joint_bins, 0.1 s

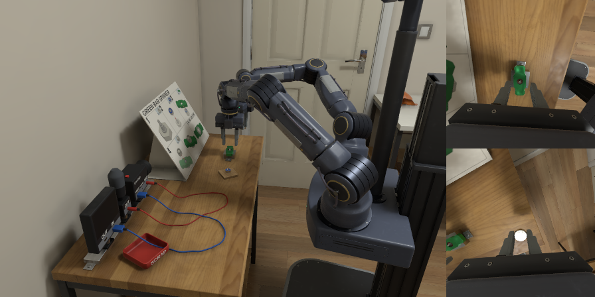R joints 45 49 67 82 -64 87 -146, 524 -311 67, 1 0 -100, -14 -99 0, 25. L joints -29 63 17 56 -31 78 -30, 523 -120 66, 0 -1 -100, -98 -18 1, 41. Torso joints 410. Base. Camera 118 1050 631, 32 -84 -43, -94 -34 -1

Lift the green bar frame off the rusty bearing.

128 128 128 128 128 128 128 0 127 129 127 128 127 127 130 94 128 128 128 128
